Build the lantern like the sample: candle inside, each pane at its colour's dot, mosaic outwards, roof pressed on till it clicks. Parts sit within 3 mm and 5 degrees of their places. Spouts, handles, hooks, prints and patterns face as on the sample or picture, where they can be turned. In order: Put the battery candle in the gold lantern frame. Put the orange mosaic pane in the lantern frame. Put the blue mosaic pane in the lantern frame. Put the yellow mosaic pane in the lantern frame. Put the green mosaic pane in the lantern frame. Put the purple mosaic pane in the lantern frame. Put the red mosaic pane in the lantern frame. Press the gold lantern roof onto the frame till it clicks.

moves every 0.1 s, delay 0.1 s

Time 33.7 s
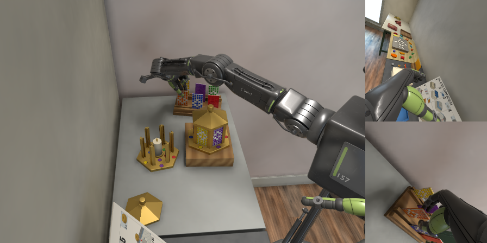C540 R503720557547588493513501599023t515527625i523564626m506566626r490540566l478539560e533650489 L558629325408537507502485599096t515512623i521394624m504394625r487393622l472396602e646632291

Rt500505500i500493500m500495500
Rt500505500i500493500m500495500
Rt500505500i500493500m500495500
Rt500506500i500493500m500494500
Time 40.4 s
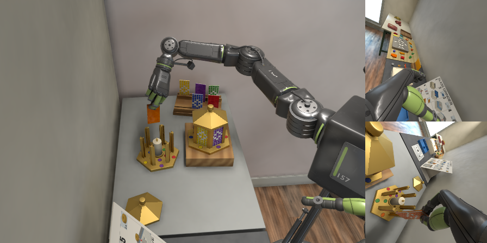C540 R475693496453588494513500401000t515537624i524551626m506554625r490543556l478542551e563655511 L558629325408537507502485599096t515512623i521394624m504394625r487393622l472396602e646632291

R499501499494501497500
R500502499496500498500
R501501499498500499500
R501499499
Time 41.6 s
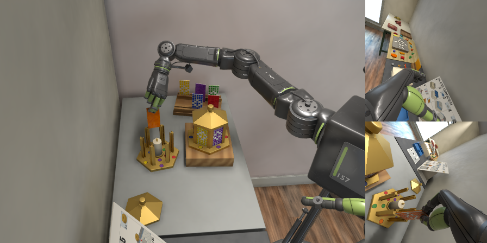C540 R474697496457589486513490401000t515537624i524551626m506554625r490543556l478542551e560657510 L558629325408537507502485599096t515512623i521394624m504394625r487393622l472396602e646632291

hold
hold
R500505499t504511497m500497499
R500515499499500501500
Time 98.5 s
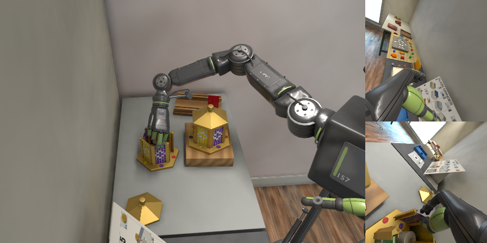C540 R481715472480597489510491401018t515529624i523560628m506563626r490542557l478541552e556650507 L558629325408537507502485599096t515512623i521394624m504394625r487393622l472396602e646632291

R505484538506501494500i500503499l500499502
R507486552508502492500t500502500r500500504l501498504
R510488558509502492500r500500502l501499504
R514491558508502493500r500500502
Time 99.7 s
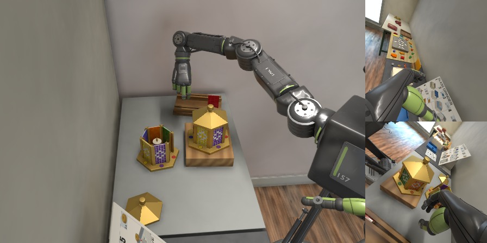C540 R509706535499599510496510401023t515528624i524565625m506566626r490540566l478539559e565648511 L558629325408537507502485599096t515512623i521394624m504394625r487393622l472396602e646632291

R554506525496505509500
R549508517495504509500
R536509510496503507500
R523509504498502504500
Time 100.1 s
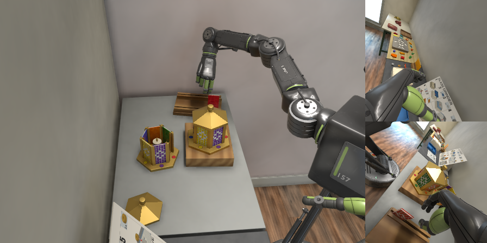C540 R534710547485599504488502401023t515528624i524565625m506566626r490540566l478539559e591651517 L559629326407537507502485599096t515512623i521394624m504394625r487393622l472396602e646632291

R510505500
R502500499500500500500
hold
hold
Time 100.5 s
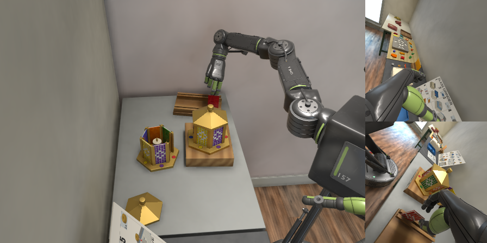C540 R538712548482598503487500401023t515528624i524565625m506566626r490540566l478539559e593652517 L559629326407537507502485599096t515512623i521394624m504394625r487393622l472396602e646632291

hold
hold
hold
R499498498
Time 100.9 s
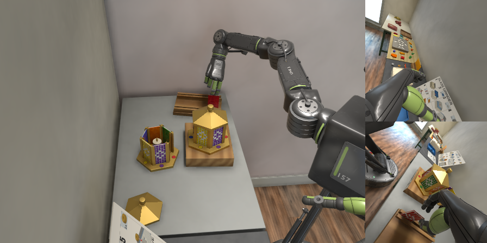C540 R538712548483598503487500401023t515528624i524565625m506566626r490540566l478539559e593652517 L559629326407537507502485599096t515512623i521394624m504394625r487393622l472396602e646632291

hold
hold
hold
R501506498t500505500i500496500m500494500
R501514498500500501500
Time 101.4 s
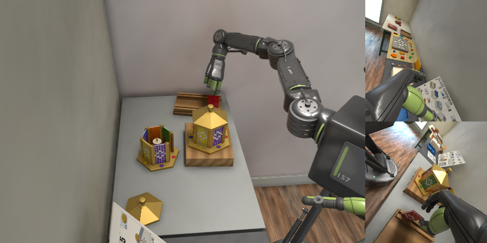C540 R538712548483598503487500401023t515528624i524565625m506566626r490540566l478539559e593653517 L559629326407537507502485599096t515512623i521394624m504394625r487393622l472396602e646632291

R500516498t500505500i500496500e499507500
R500513498t500505500i500496500m500494499
R500508498t500504500i500496500m500494500
R500504499t500504500i500496500
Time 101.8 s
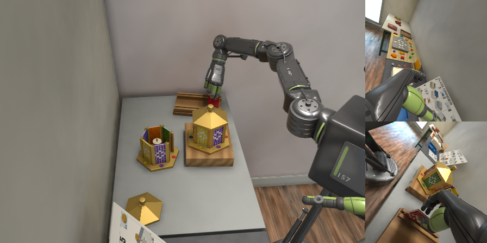C540 R538719548482598503487500401012t515533624i524561625m506559625r490540566l478539559e593655518 L559629326407537507502485599096t515512623i521394624m504394625r487393622l472396602e646632291

Rt500505500i500495500m500495500
Rt500505500i500496500m500495500
Rt500501500i499495500m500499500
Rt500500499i499495500
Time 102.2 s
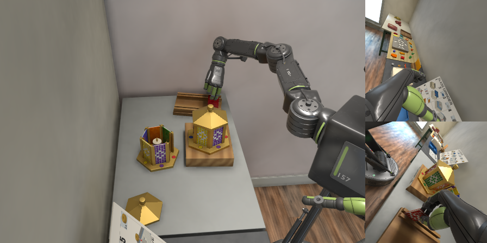C540 R538720548482598503487500401002t515537625i524555625m506554626r490540566l478539559e593656518 L559629326407537507502485599096t515512623i521394624m504394625r487393622l472396602e646632291

Rt501506498i499499499m500497498
Rt501511497i499499499m500495498r500500498l501500499
R500499498t501513497i499499499m500494498r500500497l501500497
Ri499497499
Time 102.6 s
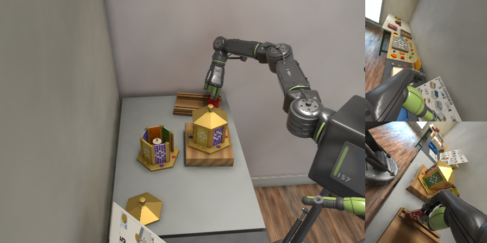C540 R538720548482598503487500401001t515538624i523555625m506554626r490541565l479539559e593656518 L559629326407537507502485599096t515512623i521394624m504394625r487393622l472396602e646632291

R501497498t501510497i499496498m500494497r500500497
R500488499r500500497l501500498
R500476499l501501498
R501463498i500496499m499493497r500500497l500501498
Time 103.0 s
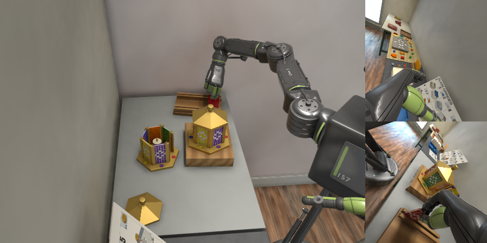C540 R537717548482598503487500401000t515539625i523555625m507554626r490540561l479539555e593654517 L559629326407537507502485599096t515512623i521394624m504394625r487393622l472396602e646632291

R500457498
R497463497501501500500t500509497r500501497l500500498e497480497
R492472497503502500500e496482497
R477479496508504500500m499494497r500501498l500501498e494486497
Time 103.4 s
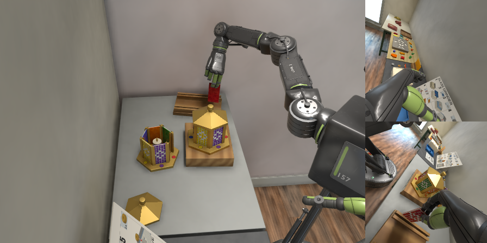C540 R537702548482598503486501401000t516539625i524555625m507553626r490541559l479540554e594647517 L559629325407537507502485599096t515512623i521394624m504394625r487393622l472396602e646632291

R461482494514507501500e492486497
R449484490518510500500
R443486488520512499500t499510497r500501499l500501499
R441488485520513499500
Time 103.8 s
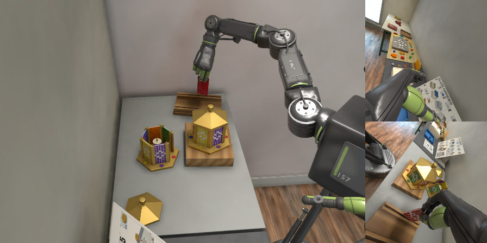C540 R519694546485595527474523406000t515538625i524555625m506553626r490541557l478541552e587636514 L559629326407537507502485599096t515512623i521394624m504394625r487393622l472396602e646632291

R441490483519515498500e460475483
R442491480517518497500e451477478
R444492475515520496500e445483473
R449493469511523496500e445490470
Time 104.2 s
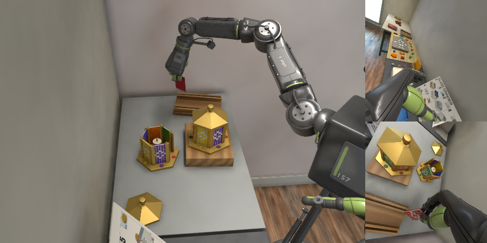C540 R496690542497586551458545422001t515538625i524555625m506553626r490542556l478542551e572629508 L559629326407537507502485599096t515512623i521394624m504394625r487393622l472396602e646632291

R455494465508526497500e449497469
R465495461503529500500e460498472
R478497459498530503500e475495478
R491497457495530507500
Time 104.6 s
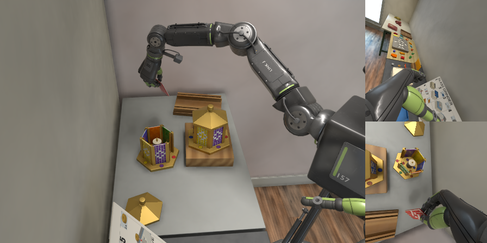C540 R475687524526580554432555452001t515538625i524555625m506553626r490542556l478542551e548625493 L558629325408537507502485599096t515512623i521394624m504394625r487393622l472396602e646632291

R500496457494529510500
R509497457493528513500
R516499457493528516500e525464487
R521500458494526518500e529460482
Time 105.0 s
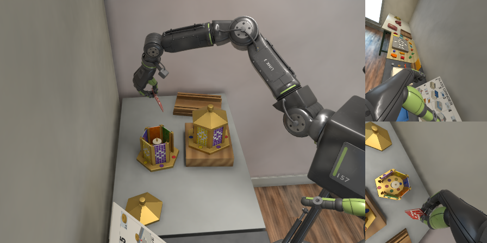C540 R476688505531589534409539483001t515538625i524555625m506553626r490542556l478542551e556611488 L558629325408537507502485599096t515512623i521394624m504394625r487393622l472396602e647632291

R525501459495525519500e528461476
R524503465496520517500e521467473
R521505472497515513500e517482485
R517504477498512511500e517497506
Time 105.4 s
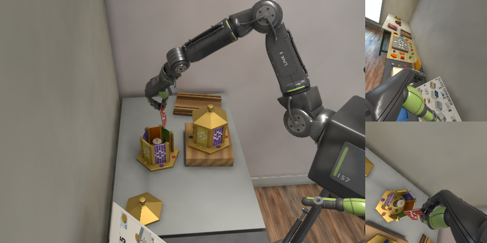C540 R484689488516597521402513513001t515538625i524555625m506553626r490542556l478542551e566597477 L559629325407537507502485599096t515512623i521394624m504394625r487393622l472396602e646632291

R514505481498510510500e514503513
R511504486499508508500e508502509
R507502492500504505500e503501504
hold
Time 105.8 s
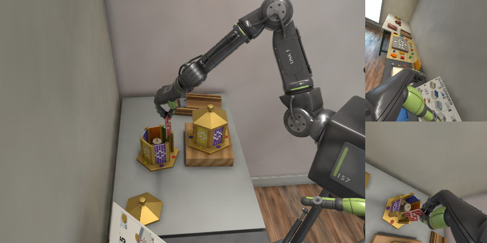C540 R489692480505598518403500525000t515538625i524555625m506553626r490542556l478542551e570598481 L558629326408537507502485599096t515512623i521394624m504394625r487393622l472396602e646632291

R501499499
hold
hold
R502500502498498499500e503505508
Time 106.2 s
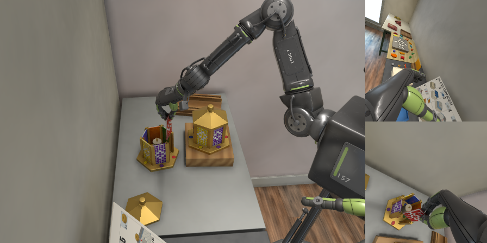C540 R489692480504598518403499526000t515538625i524555625m506553626r490542556l478542551e570598481 L558629325408537507502485599096t515512623i521394624m504394625r487393622l472396602e646632291

R502501502497495499500e506509515
R502503501498495500500e504510515
R502505500e500509512
R501507500e497509510
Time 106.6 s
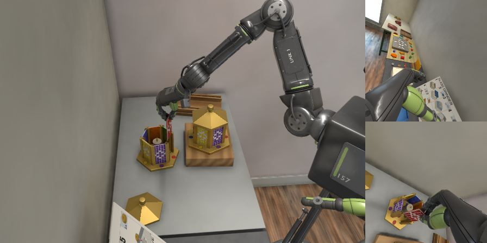C540 R490694480504599515402501520000t515538625i524555625m506553626r490542556l478542551e572602487 L558629325408537507502485599096t515512623i521394624m504394625r487393622l472396602e646632291

R501507499e497509509
R501504499e498506506
hold
hold
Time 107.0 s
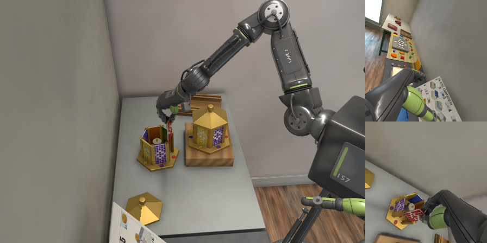C540 R489697480504599515402501520000t515538625i524555625m506553626r490542556l478542551e571604489 L558629325408537507502485599096t515512623i521394624m504394625r487393622l472396602e646632291

hold
hold
hold
R502499500
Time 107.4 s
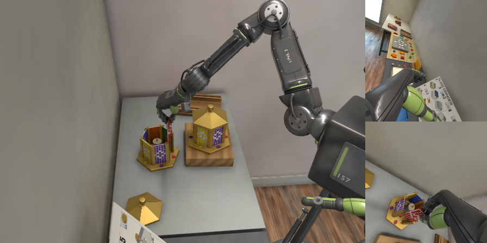C540 R490697480504599515402501520000t515538625i524555625m506553626r490542556l478542551e571604489 L558629325408537507502485599096t515512623i521394624m504394625r487393622l472396602e646632291

Rt498510497i499497499m500495498r500501499
hold
R501498500
hold
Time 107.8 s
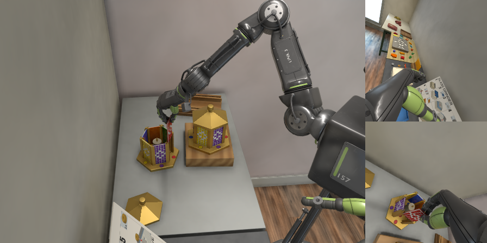C540 R490697481504599515402501520001t514539625i524555625m506554626r490543556l478542551e571604490 L558629325408537507502485599096t515512623i521394624m504394625r487393622l472396602e646632291

R501501500e499504504
R501508499e496513511
R500519498e492519515
R500530499501500501500e485522513
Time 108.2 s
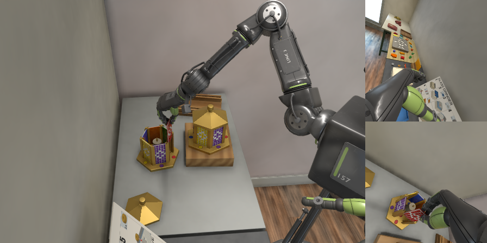C540 R490700481504599515402501520001t514539625i524555625m506554627r490543556l478542551e570607492 L558629325408537507502485599096t515512623i521394624m504394625r487393622l472396602e646632291

R501536499
R501535499500500500500
R501529499
R501519499
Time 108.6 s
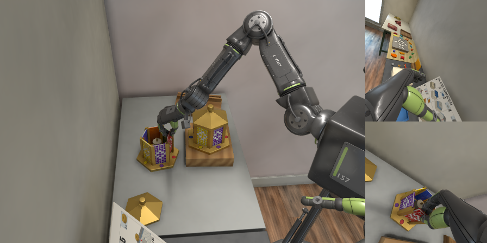C540 R489717480504599516402501520001t514539625i524555625m506553627r490543556l478542551e562619498 L558629325408537507502485599096t515512623i521394624m504394625r487393622l472396602e646632291

R501511500
R501505500
R501501500
hold
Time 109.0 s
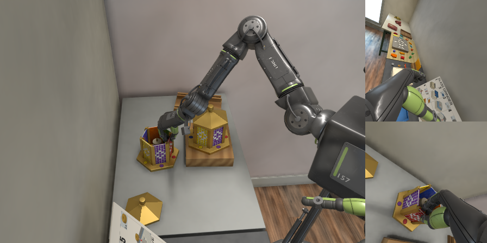C540 R489720481504599516402500520001t514539625i524555625m506553626r490543556l478542551e560622499 L559629325407537507502485599096t515512623i521394624m504394625r487393622l472396602e646632291

hold
R501498499t500508497i500497499
Rt500503499i500499500m500498499
R501497500t500499500i500501500m500501500
R501495500t500497500i500503500m500503500
R501489499t499495500i500505500m500505500
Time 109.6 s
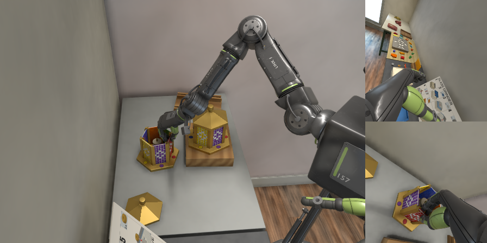C540 R489720481504599516402501520004t515537625i524556626m507555627r490543556l478542551e561621499 L558629325408537507502485599096t515512623i521394624m504394625r487393622l472396602e646632291

R501483498t500485499i500514500m500515499r500499502l500500502
R499482492t500483499i500514500m500515499r500498506l501498505
R496483484499500500500t501487499i500513500m500514499r500498504l501497505
R491488469497500501500t500495500r500499507l501498505
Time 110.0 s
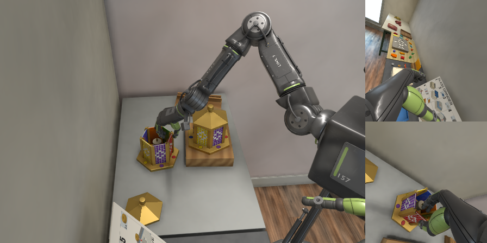C540 R488713477504599515402501520034t515521624i524570626m507570626r490541560l479540555e562617497 L559629325407537507502485599096t515512623i521394624m504394625r487393622l472396602e646632291

R485492456497501501500i500503500l500500503
R483498448497501501500r500500504l500500503
R482501445496500501500
R482504444496500501500r500500502
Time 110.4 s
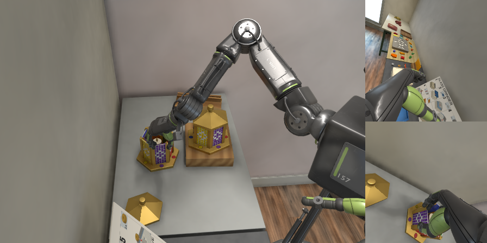C540 R482711458502599511402500521038t515520625i524573626m507574625r490541565l478540558e554623496 L558629325408537507502485599096t515512623i521394624m504394625r487393622l472396602e646632291

R484506447496501502500
R487507456496501502500l500500501
R489506465497500501500
R491506470498500501500
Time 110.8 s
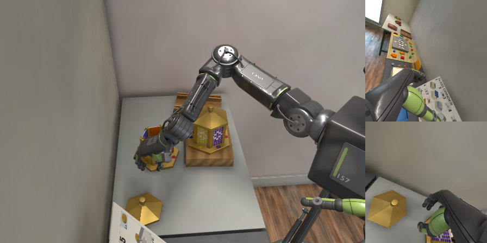C540 R473715435501600505402500522038t515520625i524573626m507574625r490541566l478539560e536651492 L558629325408537507502485599096t515512623i521394624m504394625r487393622l472396602e646632291

R491509471497500501500
R490515467497500501500
R491517467498500502500
R495516476
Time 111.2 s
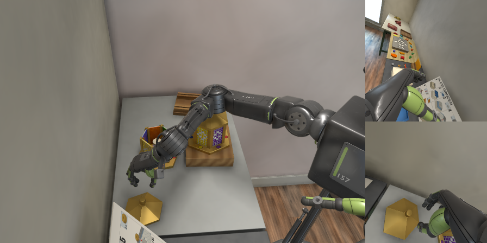C540 R469719425500600502403500523038t515520625i524573626m507574625r490541566l478539560e532679485 L559629325407537507502485599096t515512623i521394624m504394625r487393622l472396602e646632291

R500502503501500500500
R499499503
hold
hold
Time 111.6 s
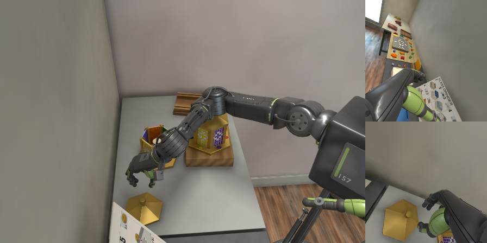C540 R469719425500600504403499523038t515520625i524573626m507574625r490541566l478539560e532679484 L559629325407537507502485599096t515512623i521394624m504394625r487393622l472396602e646632291

hold
R500500501500500500500
Re499496500
R500500500e498492500
Re499491502
hold
